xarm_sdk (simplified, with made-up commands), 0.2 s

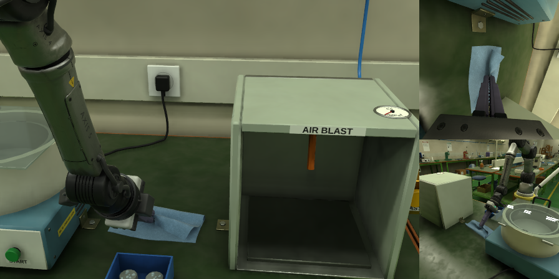R 316 -408 27, 44 -57 -69, 43 -54 72, 1. Camera -261 -85 478, 70 -58 -41, -63 -77 0
arm.set_servo_cartesian([315.6, -408.0, 27.1, 134.0, 0.4, 38.1])
arm.set_gripper_position(15)

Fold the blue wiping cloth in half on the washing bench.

arm.set_servo_cartesian([314.8, -407.4, 25.1, 134.0, 0.4, 38.1])
arm.set_gripper_position(0)
